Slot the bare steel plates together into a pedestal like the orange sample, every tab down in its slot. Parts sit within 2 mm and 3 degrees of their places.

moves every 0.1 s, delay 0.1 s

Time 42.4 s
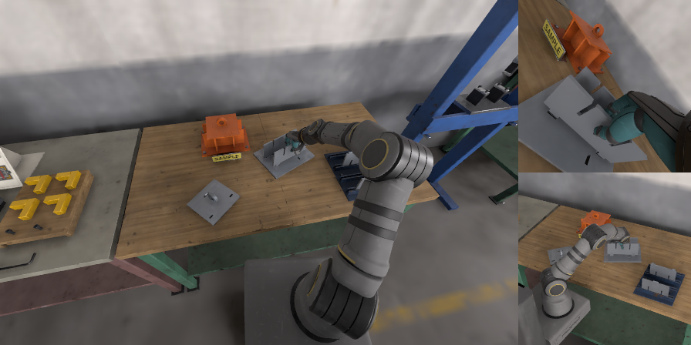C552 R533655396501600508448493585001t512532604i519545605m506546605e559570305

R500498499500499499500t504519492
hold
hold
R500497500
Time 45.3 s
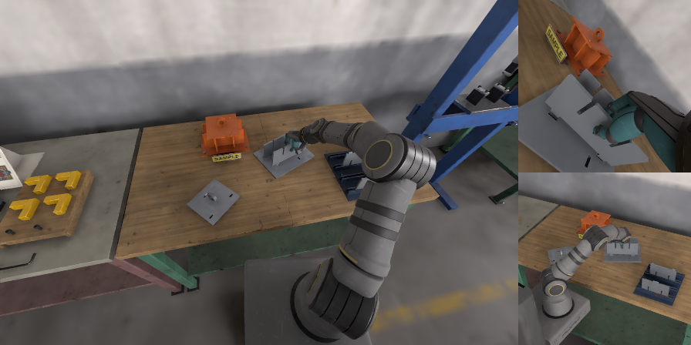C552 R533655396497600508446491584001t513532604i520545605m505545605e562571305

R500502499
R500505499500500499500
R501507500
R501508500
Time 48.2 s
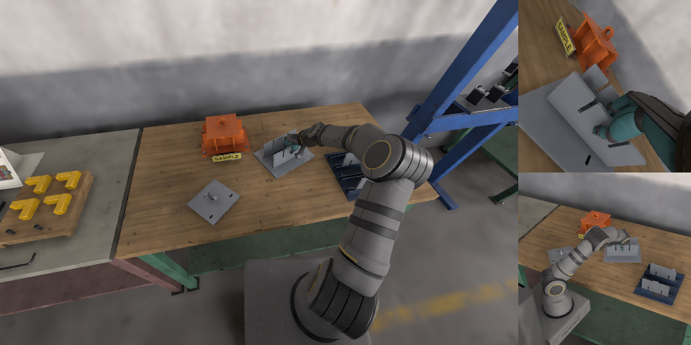C552 R533659396503599512441492580001t514532604i521546606m505546605e562572306

Rt500499500i500499500m500499500
Ri500501500m500501500
Rt500499500i500502500m500502500
R500500499t500499500i500503500m500503500
Rt500498500i500503500m500503500
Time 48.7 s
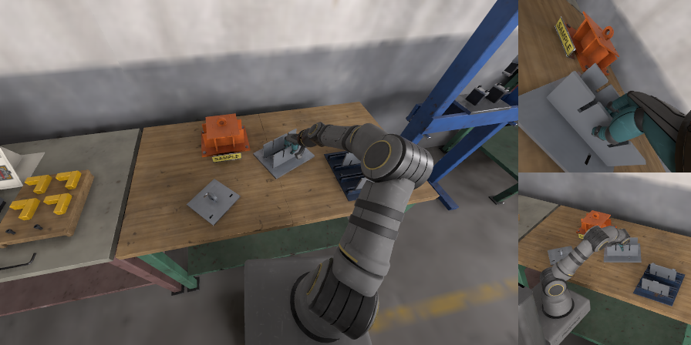C552 R534659396503599512441492580006t514530605i521548606m505548605e562572306

Rt499495500i500505500m500505500
Rt499496500
Ri499503500
R500498500
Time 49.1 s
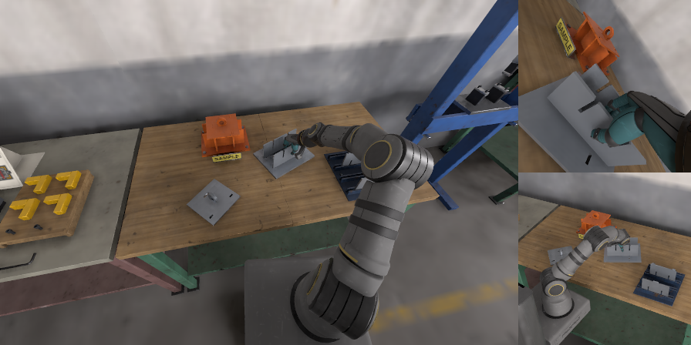C552 R533659396503599512441492580015t513525605i520553606m505553605e562572306

R500492500t500495500i499505500m500505500
R500482500
R501467500
R503455499
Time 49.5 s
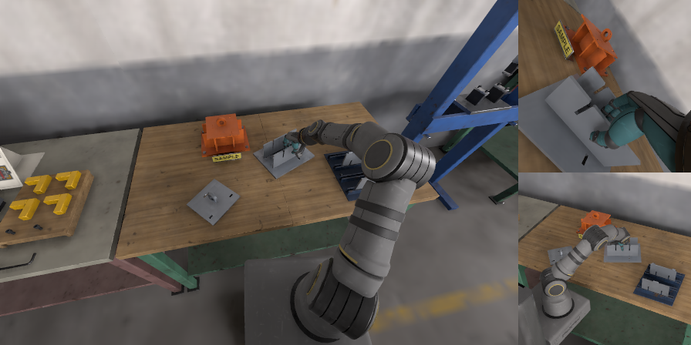C552 R533653396503599512441492580023t513521605i520557606m505557605e561570304

R513452494500502500500
R525458488500504501500
R540473481499506501500
R550487476499508502500
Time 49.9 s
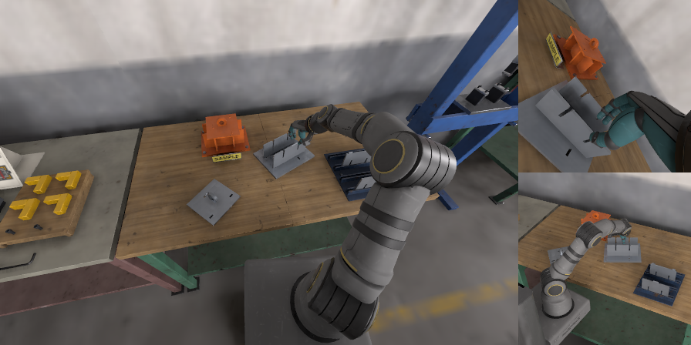C552 R543638392503599512445492583024t513521605i520557606m505557605e561562296

R556497473498509502500
R557500472499509502500
R556500473499509502500
R556501473499509502500
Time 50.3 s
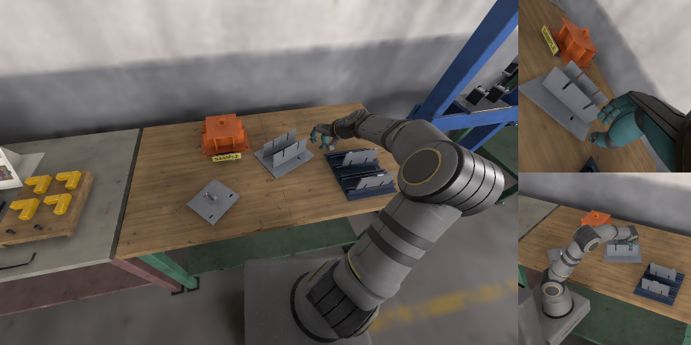C552 R563637382502599511455491589024t513521605i520557606m505557605e568559286

R557501473498509502500
R557501472498509502500
R557500472499509502500
R557500472499509502500
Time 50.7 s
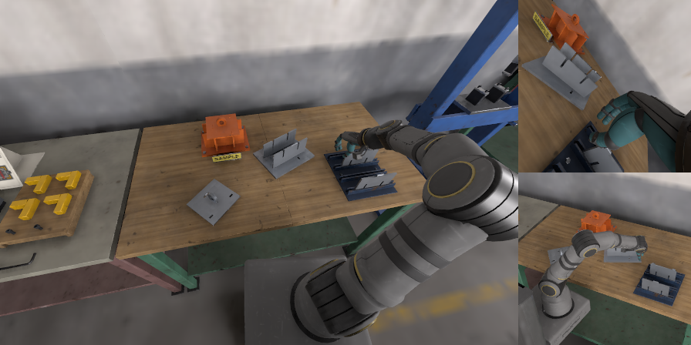C552 R581638373500600509464491593024t513521605i520557606m505557605e572558278

R557500473499509502500
R556501473499509502500
R553502474499509501500
R547503477499508501500
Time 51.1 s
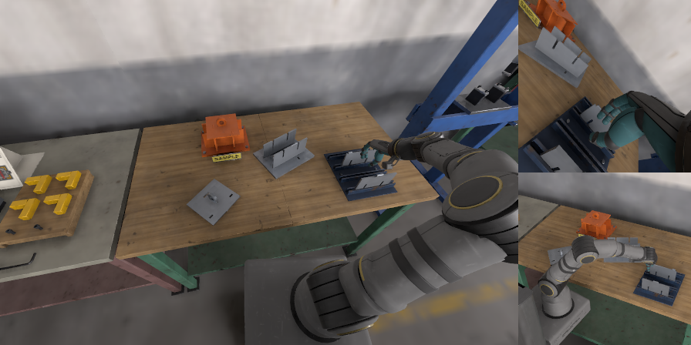C552 R603638362499600508476491597024t513521605i520557606m505557605e577560273

R534508484499506501500
R519512491
R507511497
hold
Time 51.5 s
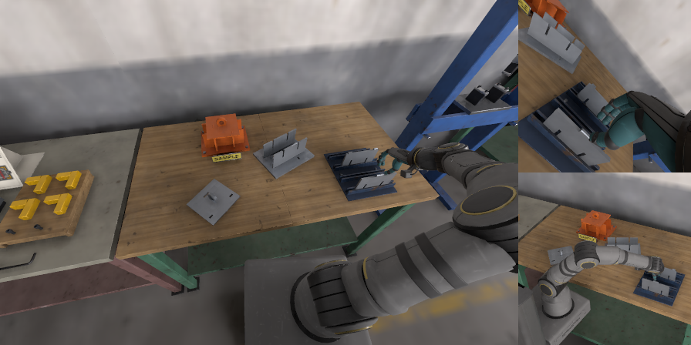C552 R610641359498600508480492598024t513521605i520557606m505557605e580562272

hold
hold
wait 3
R499500502
hold
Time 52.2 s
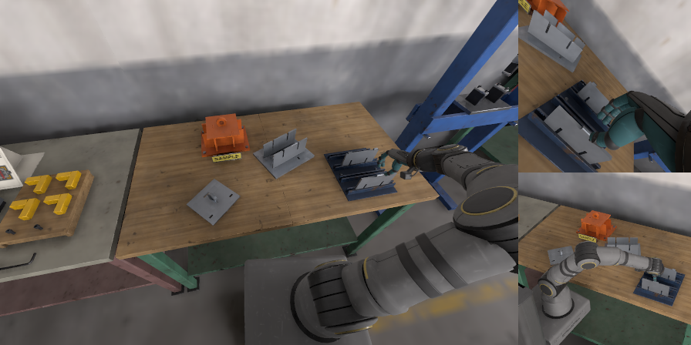C552 R610642359498600508480492598024t513521605i520557606m505557605e580562272

R500500501
hold
hold
R500505501
R499511501t500503500i500497500m500497500
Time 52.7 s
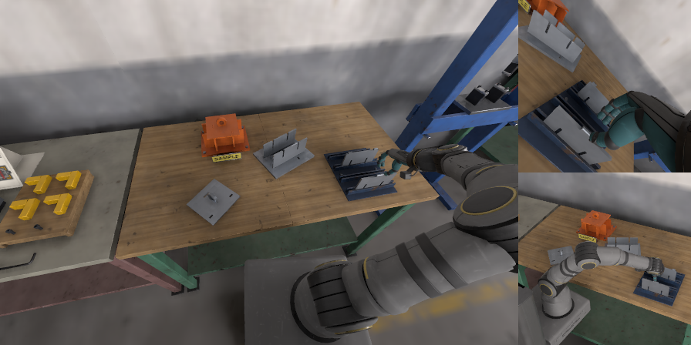C552 R610642359498600508480492598024t513521605i520557606m505557605e581562272

R499520500t500506499i500496499m500498499
R500526500t500503500i500498500m500498500
R500530500
R500530500
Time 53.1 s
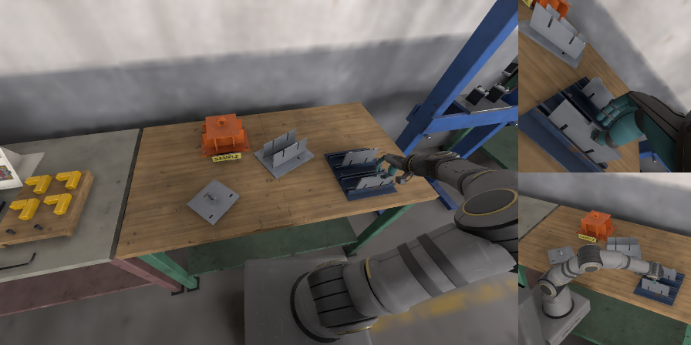C552 R610650359498600508480492598018t513524605i520555606m505555605e584566273

R500524500
R500517500
R500509501
hold
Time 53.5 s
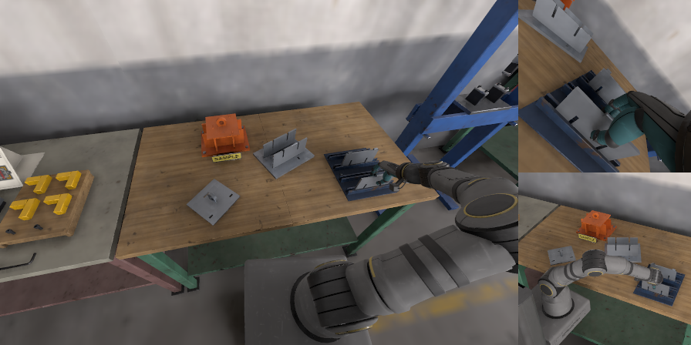C552 R610658359498600508480492598018t513524605i520555606m505555605e587570273

hold
R500500500t500504500i500495500m500497500
Rt500506500i500493500m500495500
Ri500493500m500495500
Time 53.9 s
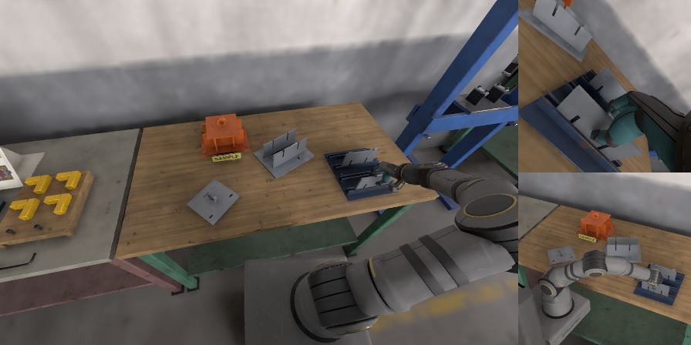C552 R610658359498600508480492598013t513527605i520551606m505553606e587570273

Rt500506500i500493500m500495500
Rt500506500i500493500m500495500
Rt500506500i500494499m500495500
Rt500500499i500497499m500494500
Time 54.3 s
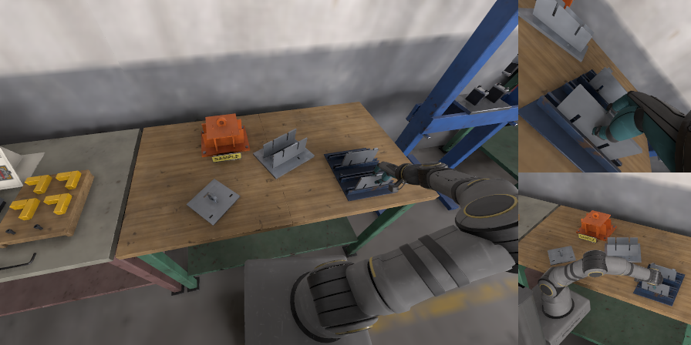C552 R610658359498600508480492598003t513530606i520545607m505547606e587570273

Rt500507498i499494498m500498499
Rt501515495i499493498m500497498
Rt502522492i498492497m500496496
Rt502523491m500495497
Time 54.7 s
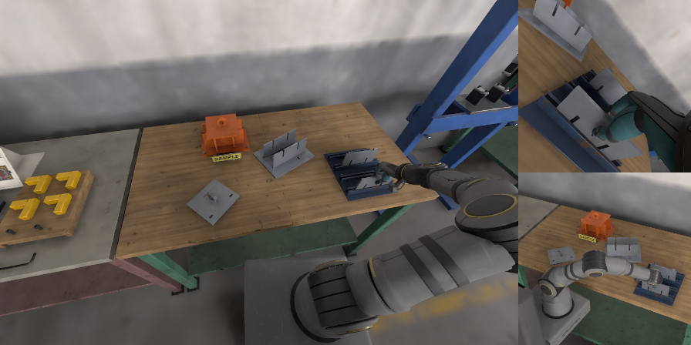C552 R610658359498600508480492598001t513530605i521544606m505545605e587570273

Ri497490496
Rt502520493i496489496m499494497
hold
hold
hold
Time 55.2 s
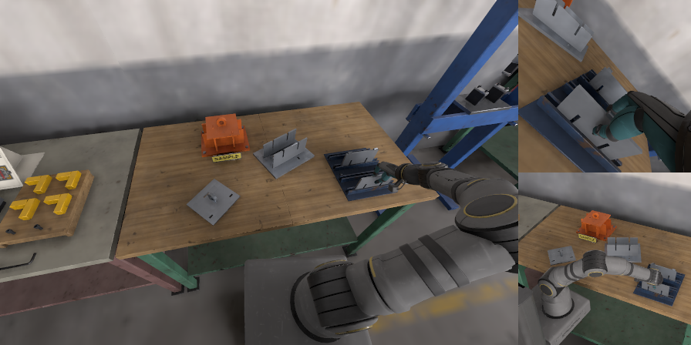C552 R610658359498600508480492598001t513531605i520545606m505545605e587570274

R500491501
R500481501
R500467501
R499456500
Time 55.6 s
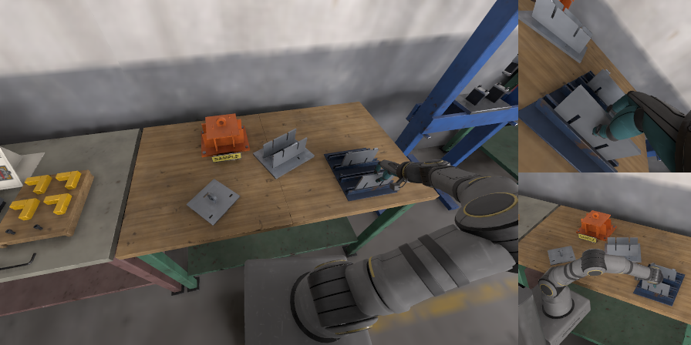C552 R610653359498600508480492598001t513531606i520544606m505545605e585567273

R499446500
R499443500
R500452500
R500466500
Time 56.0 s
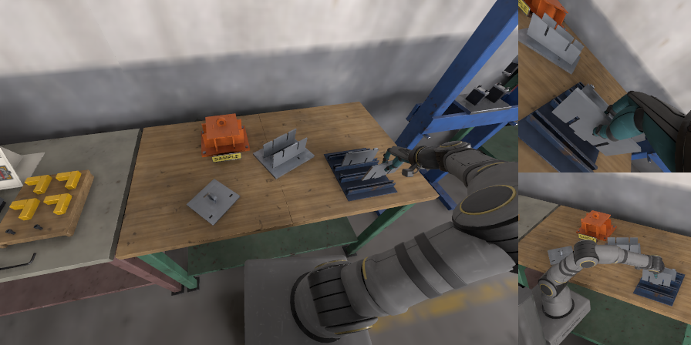C552 R610633359498600508480492598001t512531606i520544606m505545605e577560271

R500482500
hold
hold
hold
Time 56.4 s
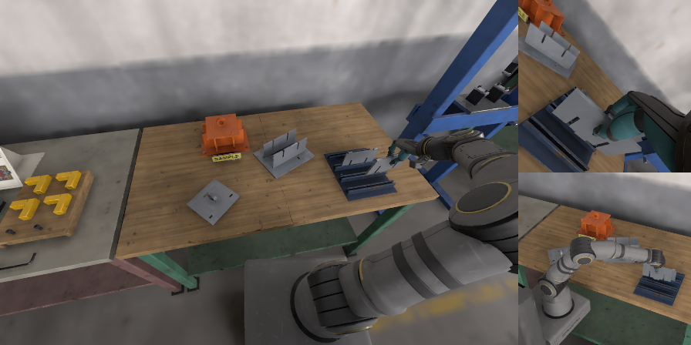C552 R610630359498600508480492598001t512531606i520544606m505545605e576558271

hold
hold
hold
R500499500t504521491i498491496
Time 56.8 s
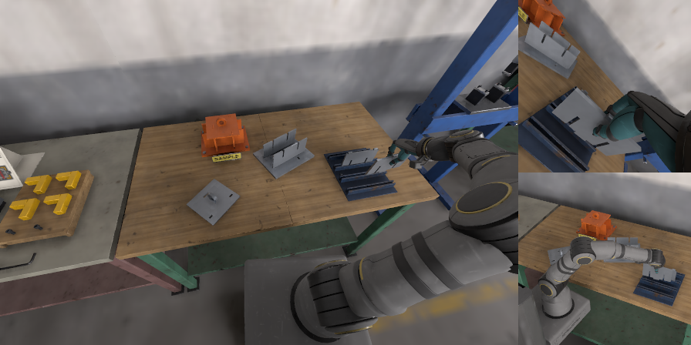C552 R610630359498600508480492598001t512531606i520544606m505545605e576558271

hold
hold
hold
R492498503500503500500
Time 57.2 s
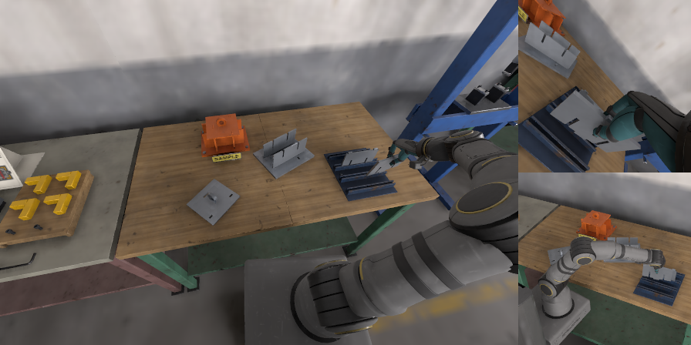C552 R610630359498600508480492598001t511531605i520542606m505545605e576559271

R483498507500506500500
R469498514499511500500
R458498519499516500500
R449498523499519500500
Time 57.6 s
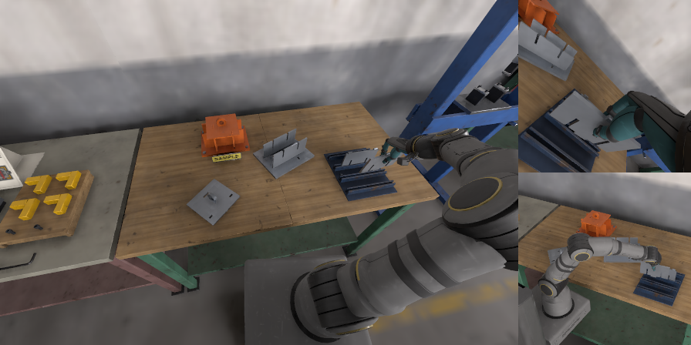C552 R601631363499600507492493599001t511531605i520542605m505545605e569555272

R445499524499521499500
R445499523499521499500
R447498523499522500500t505522492i499493498
R448497522499521500500
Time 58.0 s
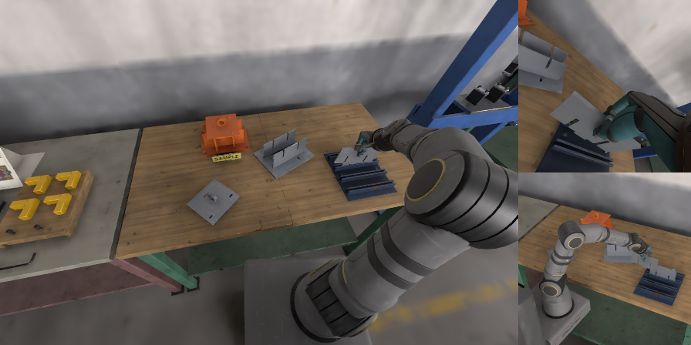C552 R582631371501600505518494598001t511531605i520542606m505545605e555550277

R450497523499521501500
R449497523499521500500
R448497524500522500500i496490496
R446497524500522499500
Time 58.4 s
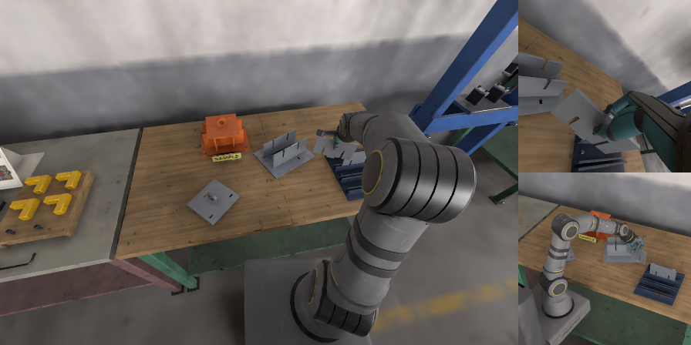C552 R564631379502600503543496590001t513532605i522544606m505546605e543550283

R446497525500523500500
R446498525499523500500
R445498524499523500500
R444498524499522500500
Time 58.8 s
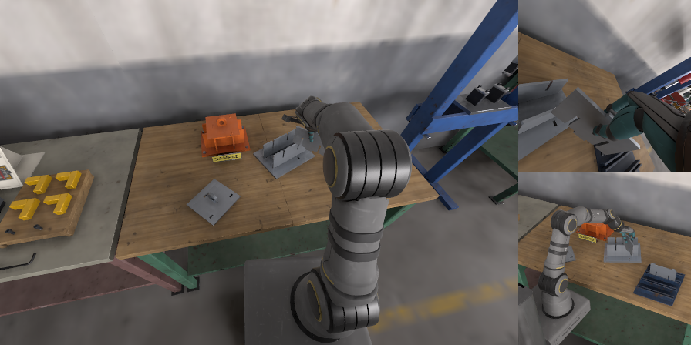C552 R545631387503600502566497575001t512532605i521544606m505546605e533555292

R444498524499522500500
R447502524499520500500
R452508522499519500500
R465513515500513500500t505521491
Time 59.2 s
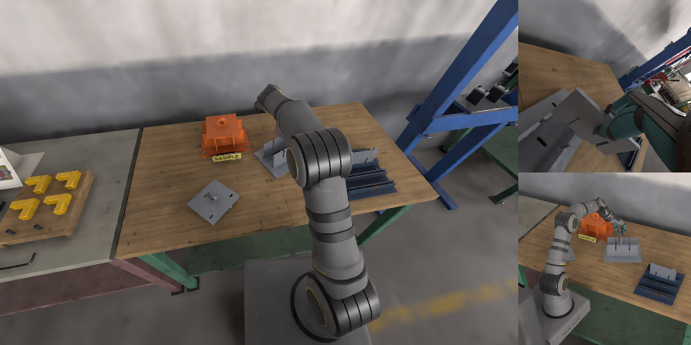C552 R525632396504600499583497555001t512532605i521544606m505546605e522568305

R480515508501508500500
R493511503
hold
R501500500
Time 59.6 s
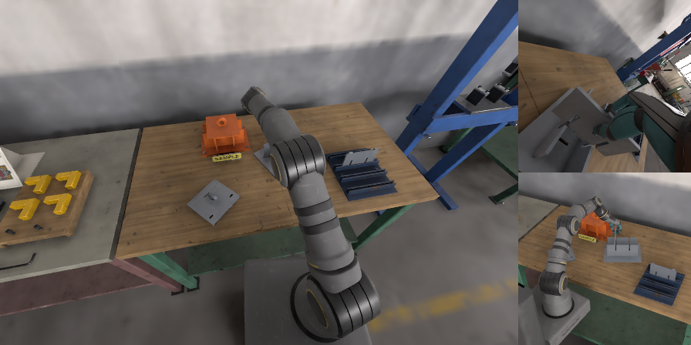C552 R520637398504600499587497549001t513532605i521545606m505546605e519575309

hold
hold
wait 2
R502497499
R502496499
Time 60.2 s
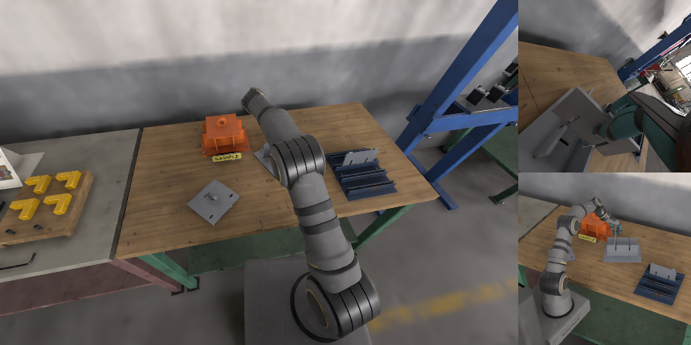C552 R520637398504600500587497549001t513532605i521545606m505546605e519574309

hold
hold
hold
R501499499500499499500
R501500498500499497500
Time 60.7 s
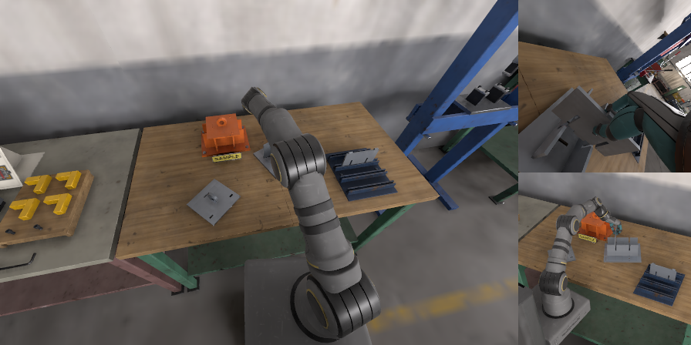C552 R520636398504600500587497549001t513532605i521545606m505546605e519574309

R501501498500498496500
R501502498500499496500
R501504499
R501507499
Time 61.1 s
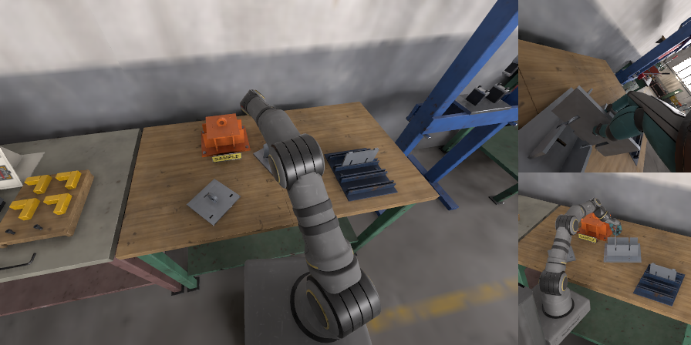C552 R521638397508600500586493551001t513532605i521545606m505546605e518574309

R502512500
R501517500
R501519500
R501518499
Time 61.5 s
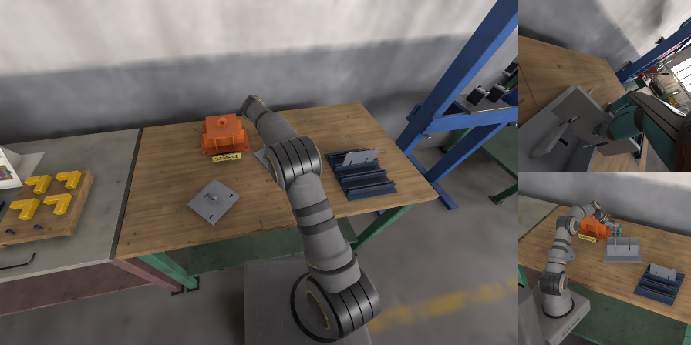C552 R521643398509600500586493551001t513532605i521545606m505546605e517576310

R501510499
R501504499
hold
hold
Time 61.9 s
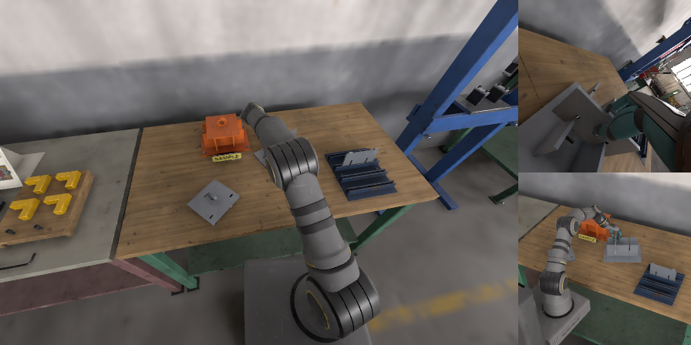C552 R521648397509600500586493551001t513532605i521545606m505546605e517577310

hold
R501498500
R500500500500499500500
R500503500
R500505499
R501509499
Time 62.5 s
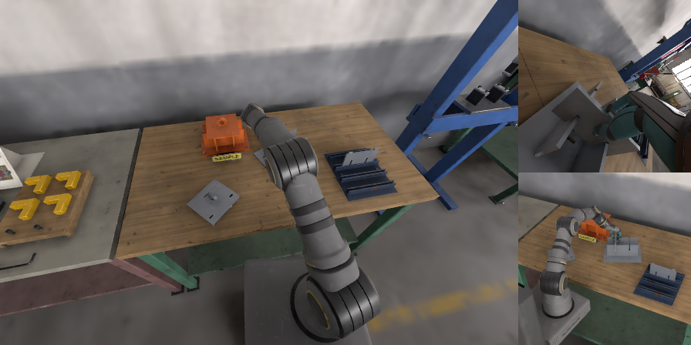C552 R521649398509600500585493552001t513532605i521545606m505546605e516578310

R501513499
R501515500
R501515500
R501512500
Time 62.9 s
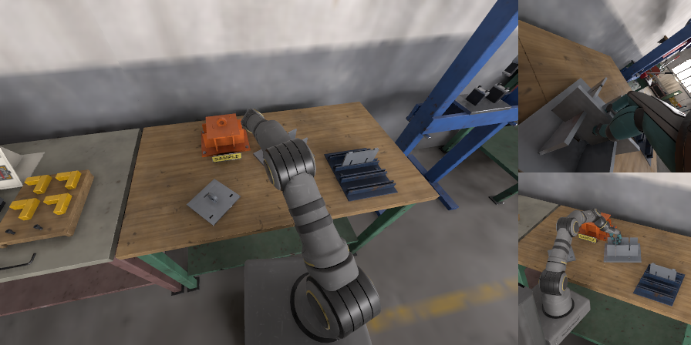C552 R521655398509600500585493552001t513532605i521545606m505546605e516580312

R501509499
R501507499
R501506499
hold
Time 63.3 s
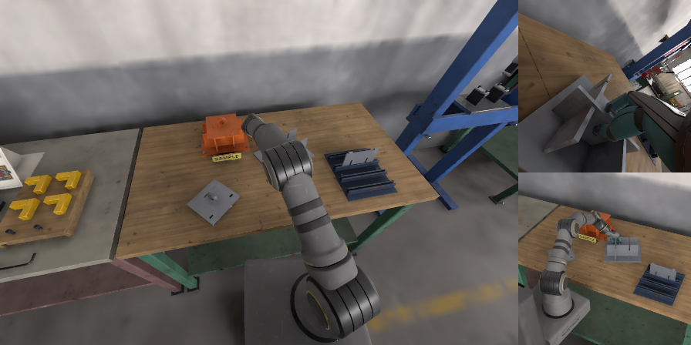C552 R521659398509600500585493552001t514532605i521545606m505546605e515582312

hold
R501500499500500501500
hold
hold
Rt502515494i497491496m500495497
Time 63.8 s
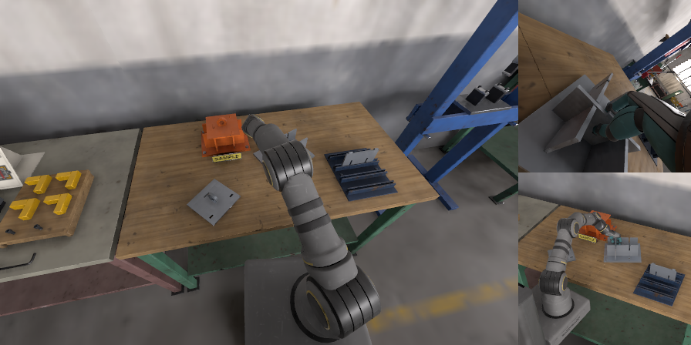C552 R521659398508600500585493552001t514532605i521545606m505547605e515582312

Rt501505498i499497499m500498499
Rt500499500i500501500m500501500
Rt500499500i500501500
Rt500498500i500502500m500502500
Rt500498500i500502500m500502500
Rt500495500i500507500m500506500
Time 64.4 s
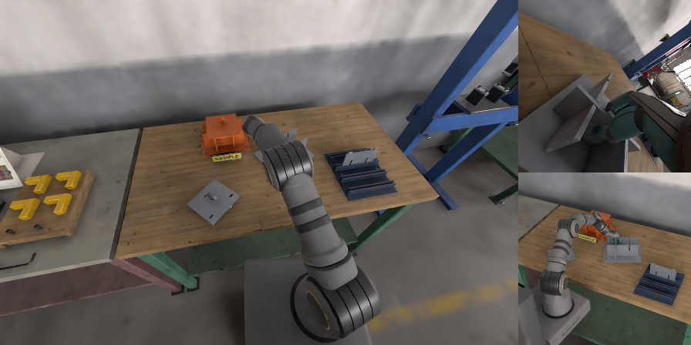C552 R521659397508600500585493552006t513530605i521548606m505549605e515582312

Rt500495499i499507499m500506500
Ri499505499m500503500
Rt499499500
R501498500t499498500i500502500m500501500
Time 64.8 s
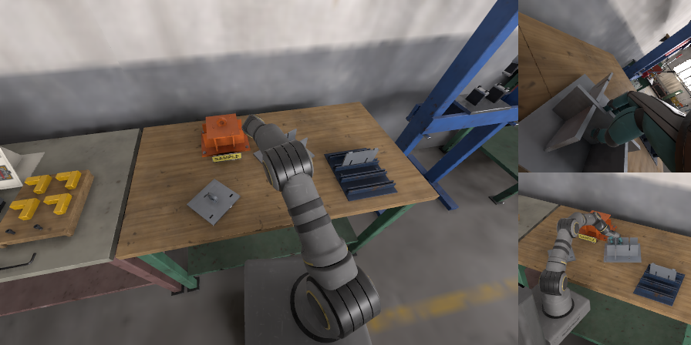C552 R521659397508600500585493552016t513525604i520554606m505554605e515582312

R501491500t499496500i500504500m500504500
R501481500t500496500
R500466500
R503455500500499500500
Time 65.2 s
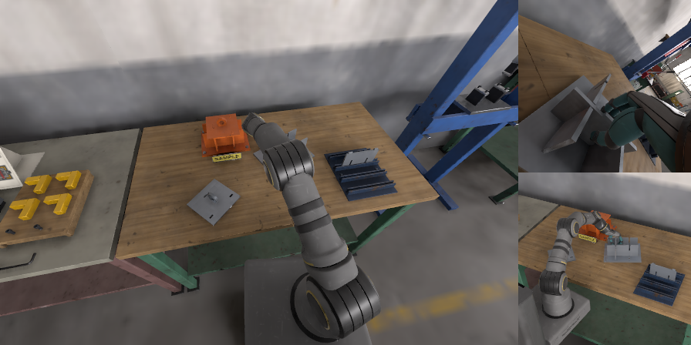C552 R521655397508600500585493552023t513522605i520557606m505557605e516579311

R514452499500495500500
R529458497500489500500
R543474495500483501500
R551488494499480501500
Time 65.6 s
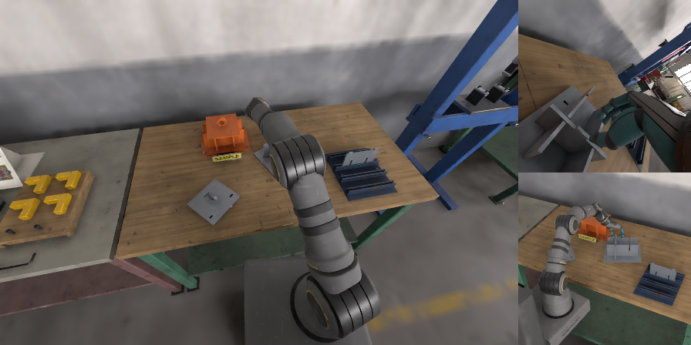C552 R527639397508600501581493559024t513521605i520558606m505558606e522568305

R554497494499478501500
R554499495499478501500
R554500495500478501500
R554500495500478501500
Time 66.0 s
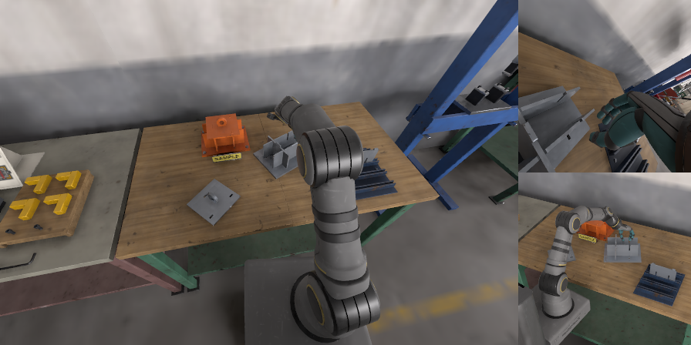C552 R548637395506600502559495580024t513521605i520558606m505558606e533560300

R554500494500477501500
R553500494499477502500
R553500494499477502500
R553501495499478501500
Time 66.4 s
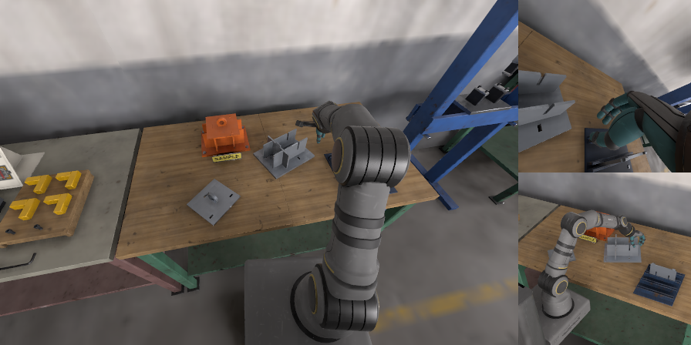C552 R564638393504600502538496592024t513521605i520558606m505558606e548558296

R553500495500477501500
R554500495500477501500e565519487
R555499495500477502500
R555499495500478502500
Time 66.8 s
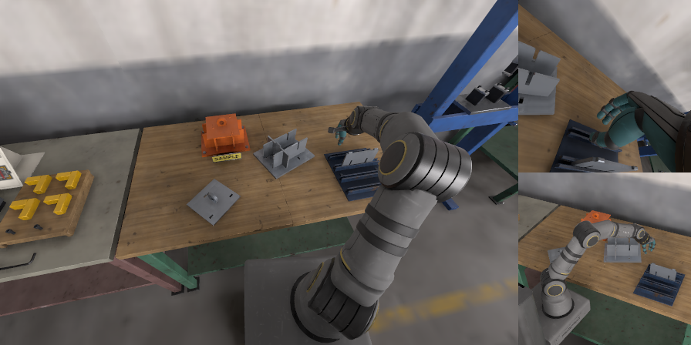C552 R583638391502600503511497599024t513521605i520558606m505558606e570564292

R554500495500478502500
R549503495500480501500
R536509496500486501500
R520513497500492500500
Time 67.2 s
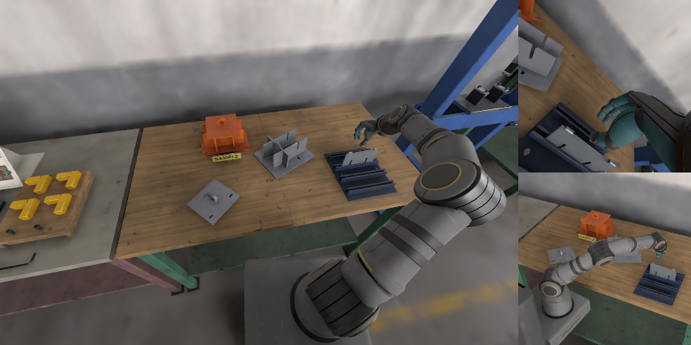C552 R601638390500600503485497599024t513521605i520558606m505558606e584577291

R507511499
hold
R500501500
hold
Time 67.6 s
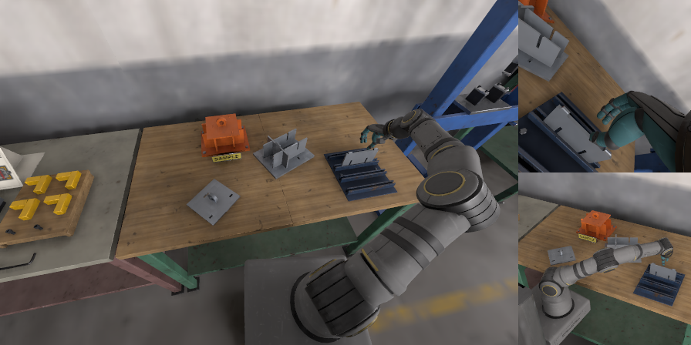C552 R604642389500600503480497598024t513521605i520558606m505558606e586579291

R500500500
hold
hold
R499500501
R498500501
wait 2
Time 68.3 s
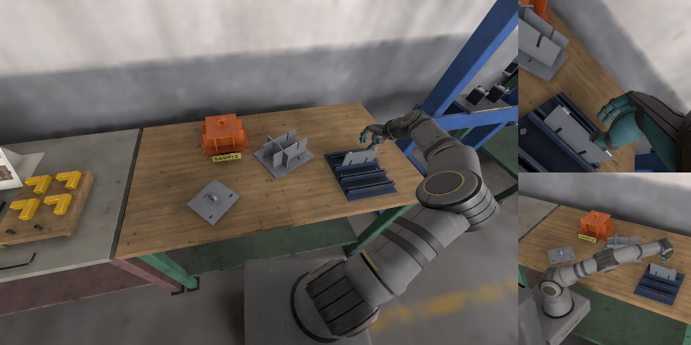C552 R604642389500600503480497598024t513521605i520558606m505558606e586579291

hold
R500505500
R500512500t500503500i500497500m500497500
R500521499t500506499i499497499m500497499
R501526499t500502500i500497500m500498500
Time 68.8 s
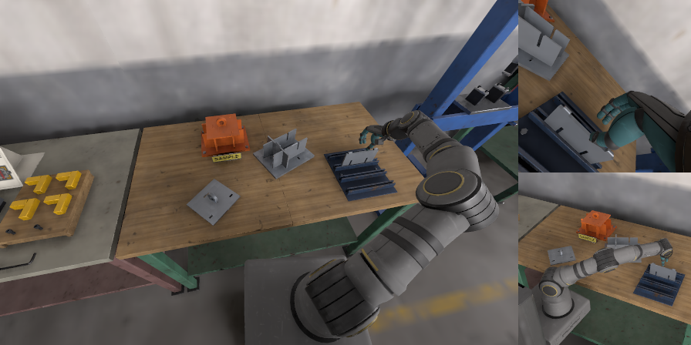C552 R604645389500600503480497598020t513523605i520556605m505556605e587580292

R500529498i500499500m500499500
R500529498t500499500
R500524498
R500518499
